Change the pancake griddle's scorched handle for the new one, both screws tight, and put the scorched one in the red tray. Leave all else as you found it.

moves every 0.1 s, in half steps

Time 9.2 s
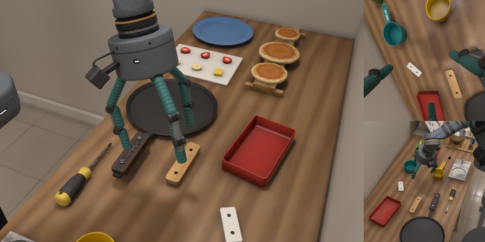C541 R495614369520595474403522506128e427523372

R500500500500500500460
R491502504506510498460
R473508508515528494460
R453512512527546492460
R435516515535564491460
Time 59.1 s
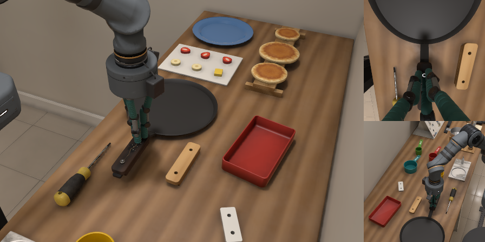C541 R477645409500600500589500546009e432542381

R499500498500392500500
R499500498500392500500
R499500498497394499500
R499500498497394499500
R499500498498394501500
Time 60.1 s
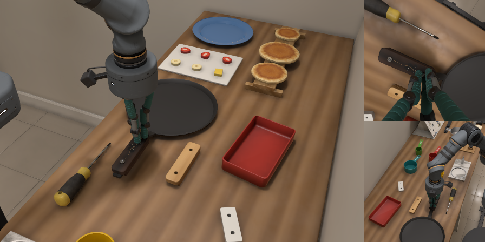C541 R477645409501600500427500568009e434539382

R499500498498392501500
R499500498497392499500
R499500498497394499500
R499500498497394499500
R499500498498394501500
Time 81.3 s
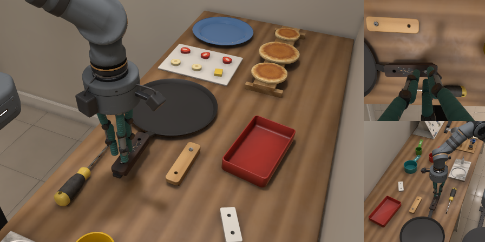C541 R470641391500600500530500405020e422537370

R497506497501542502500e469562503
R497504499500532500500e466574511
R498504501500524500500e471564513
R501504502502512499500
R503502501502504499500
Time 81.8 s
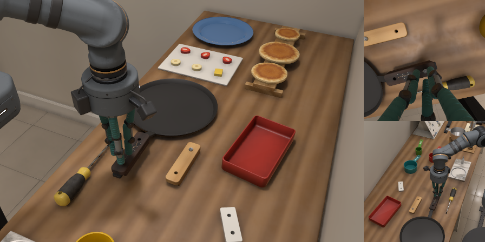C541 R469642391500600500508500400020e416551372

hold
hold
R499508498500492500500
R500516496500486500500
R500518496500488500500
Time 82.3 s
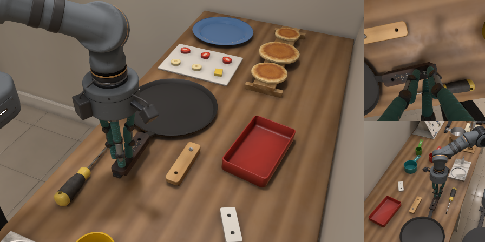C541 R469644391500600500514500401020e416552372

R501514497500492500500
R500508500
hold
hold
R500500500499500498487
hold
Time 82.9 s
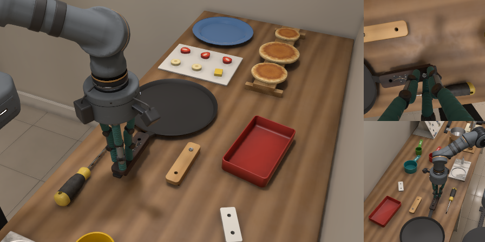C541 R469646390500600500516500401020e416552372

R498500501500500500500
hold
hold
hold
R500500500500492500497
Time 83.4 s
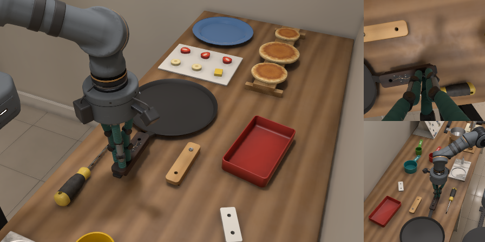C541 R469646391500600500516500401009e416552372

R500500500500456500497
R500500500500418500497
R500500500498398501497e510472494
R500500500497394499497
R500500500500396500497
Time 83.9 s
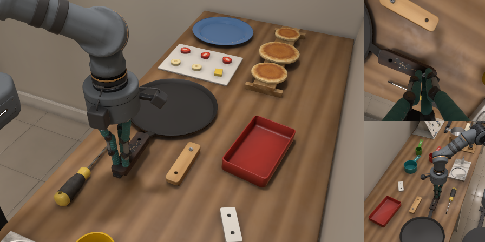C541 R469646391500600500577500436009e418548371

R500500500500396500497
R500500500500394500500
R500500500497394499497
R500500500497396499497
R500500500500396500500
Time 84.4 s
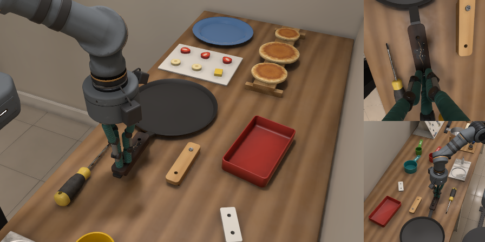C541 R469646391500600500598500520009e420544371

R500500500500394500500
R500500500500394500500
R500500500500396500497e504496499
R500500500498396501497
R500500500497396499500
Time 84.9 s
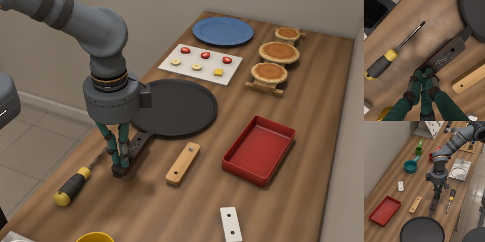C541 R469646390500600500537500593009e422542371

R500500500500394500500
R500500500500394500500
R500500500500396500500
R500500500498396501500e503498501
R500500500497394499500
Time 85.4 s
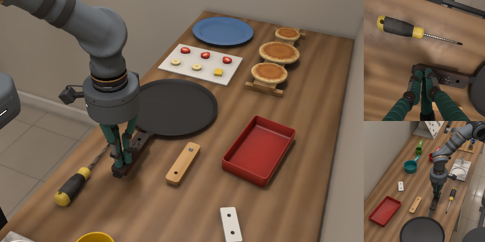C541 R469645390500600500435500576009e423540371

R500500500499394498500
R500500500500396500500
R500500500498396501500
R500500500497394499500
R500500500497394499500e501498502
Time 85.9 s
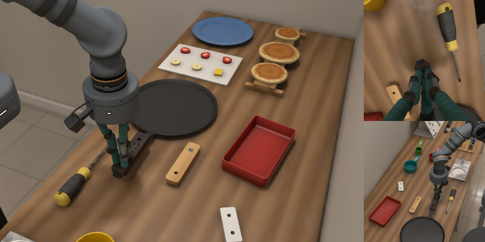C541 R469645390500600500401500487009e424537371

R500500500498396501500
R500500500498396501500
R500500500499394498500
R500500500499394498500
R500500500497402499500
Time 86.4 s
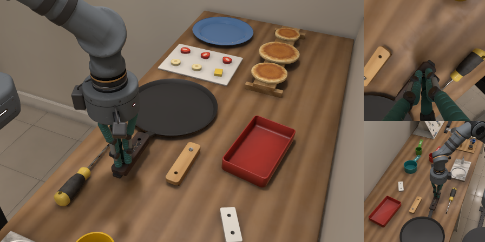C541 R469645390500600501457501410009e425536371

R500500500498440501500
R500500500498478501500
hold
hold
R500500500500502500510
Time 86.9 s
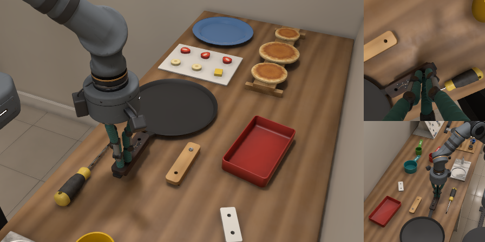C541 R469645390500600500483500402009e426536371

R500500500500500500507
hold
hold
R500500500500508500500
R500500500500546500500e493508498
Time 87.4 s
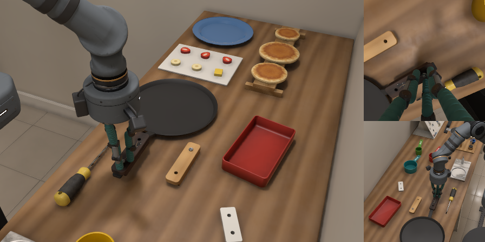C541 R469645390500600500481500402019e426536371

R500500500502584499500
R500500500502602499500
R500500500500604500500
R500500500501606502500
R500500500503606501500
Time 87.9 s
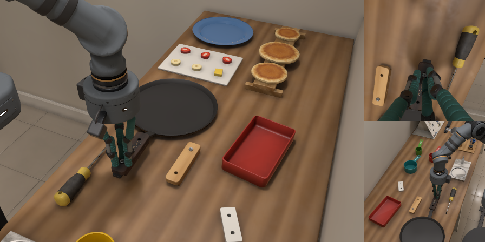C541 R469645390500600500411500454016e425537371

R500500500502606499500e493510498
R500500500500604500500
R500500500500604500500
R501500502500606500500
R500502500502606499500
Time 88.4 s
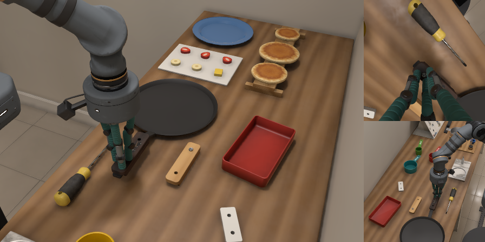C541 R469645391500600499413500550016e424539371

R499500498502604499500e493510498
R500500500503604501500
R500500500503606501500
R500502500500606500500
R500500500500604500500
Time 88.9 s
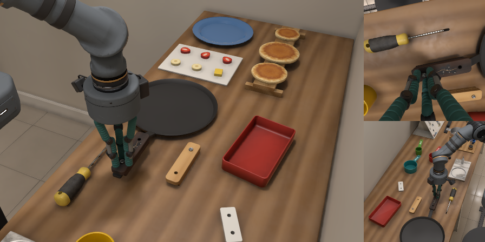C541 R469646390500600500484500599016e423541371

R500500500502604499500e491512499
R500500500502606499500
R500500500500606500500
R500500500500606500500
R500500500502604499500
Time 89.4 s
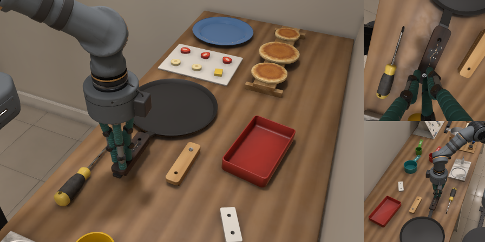C541 R469646391500600499580500559016e421543371

R500500500502604499500e492516501
R500500500500606500500
R500500500500606500500
R500500500502604499500
R500500500502604499500
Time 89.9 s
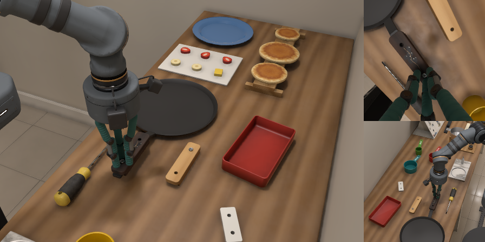C541 R469646390500600500594500465016e419546371

R500500500503606501500
R500500500501606502500
R500500500500604500500e489516504
R500500500500598500500
R498500501500562500500
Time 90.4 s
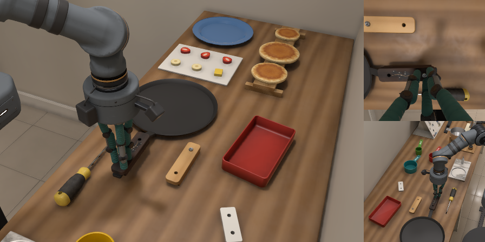C541 R469645391500600500524500403016e417550372

hold
hold
hold
R500500500500500500491
hold
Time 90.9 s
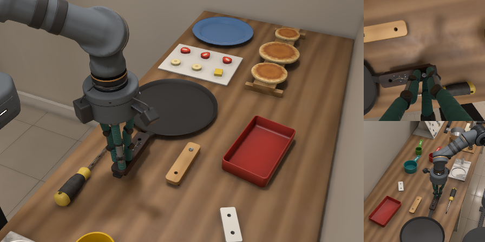C541 R469646391500600500515500401016e417550372

hold
hold
hold
R500498500500500500496
R500498500500492500500
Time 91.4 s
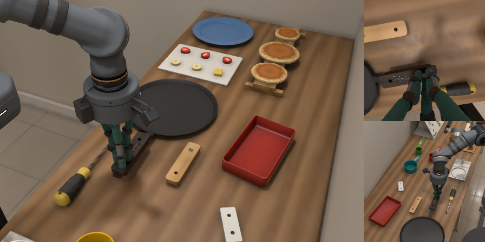C541 R469646391500600500515500401010e417550372

R500498500500454500500
R500498500500414500500
R500498500500394500500
R500498500499390498500
R500498500499392498500
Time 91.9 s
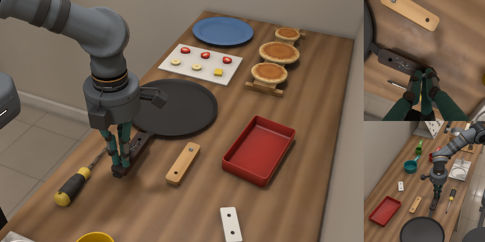C541 R469646391500600500578500438010e419547371

R500498500499392498500e502494499
R500498500498390501500
R500498500498390501500
R500500500500392500500
R500500500500392500500
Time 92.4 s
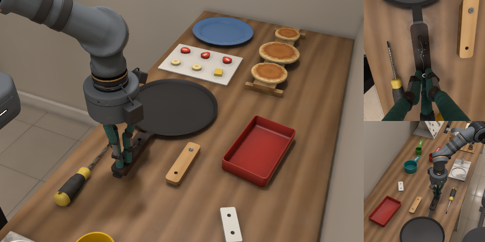C541 R469646390500600500597500525010e420544371

R500500500499390498500
R500500500500390500500
R500500500498392501500e504496500
R500500500498392501500
R500500500500390500500
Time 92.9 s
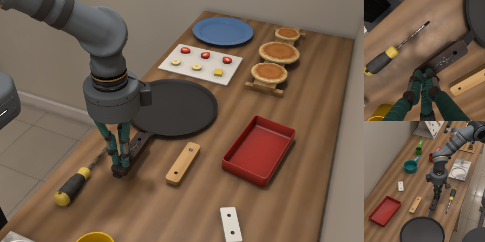C541 R469646390500600500519500598010e422542371

R500500500500390500500
R500500500498392501500
R500500500497392499500
R500500500499390498500e500498500
R500500500500390500500
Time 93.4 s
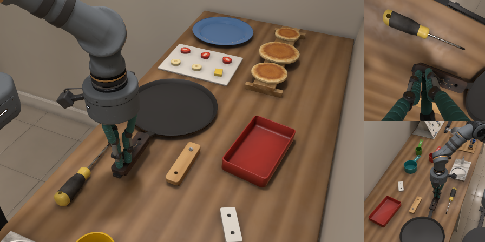C541 R469646390500600500425500567010e423539371

R500500500498392501500
R500500500498392501500
R500500500498390501500
R500500500497390499500
R500500500499392498500
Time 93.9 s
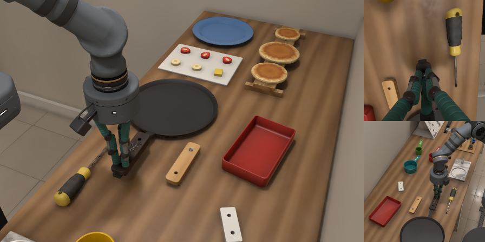C541 R469645390500600500404500470010e425537371

R500500500500392500500e502500499
R500500500498390501500
R500500500497390499500
R500500500499390498500
R500500500499398498500
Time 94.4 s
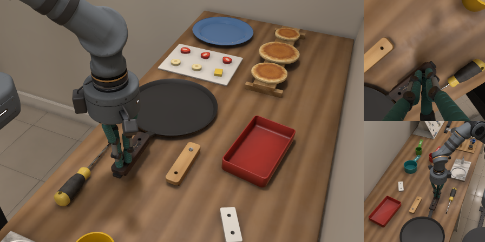C541 R469645390500600500476500403010e426536371

R500500500499438498500
R500500500500478500500
R500500500500496500500
hold
R500500500500500500510
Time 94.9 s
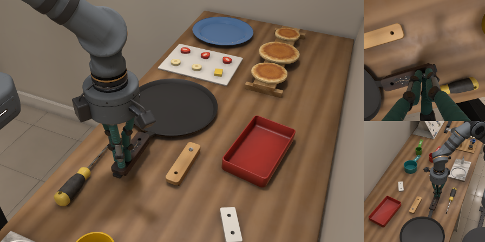C541 R469645390500600500504500400010e426535371

R500500500500500500507
hold
hold
R500500500500508500500
R500500500500546500500
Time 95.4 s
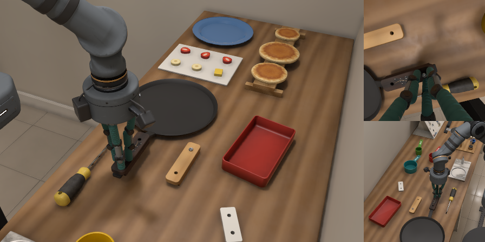C541 R469645390500600500502500400017e426535371

R500500500500586500500e496506500
R500500500500604500500
R500500500501608502500
R500500500503608501500e492508497
R500500500500608500500
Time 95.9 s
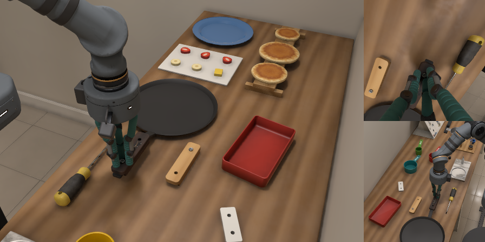C541 R469646390500600500422500438017e425537371

R498500501500608500500
R501500502502608499500
R502500499502610499500
R499500498502610499500
R498500501503608501500e495510498
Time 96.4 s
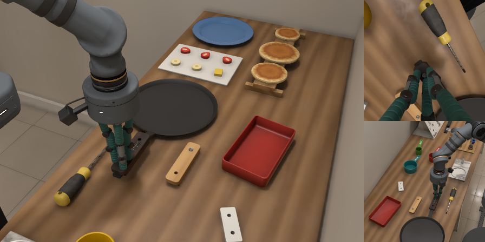C541 R469645390500600500406501535017e424538371

R501500502501608502500
R500500500501608502500
R500500500500608500500
R499500498502608499500e493510498
R500500500502608499500
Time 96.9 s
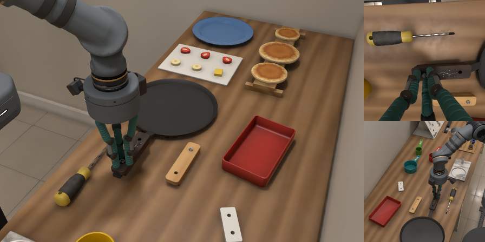C541 R469645390500600500481500598017e423540371

R500500500500608500500
R500500500500608500500
R500500500502608499500e491512499
R500500500502608499500
R500500500502608499500
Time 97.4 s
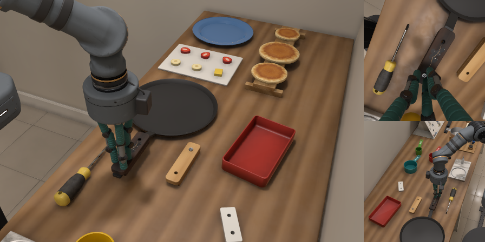C541 R469646390500600500574500568017e421543371

R503500501500608500500
R500500500501608502500e492514501
R498500501502608499500
R497500499502608499500
R500500500500608500500
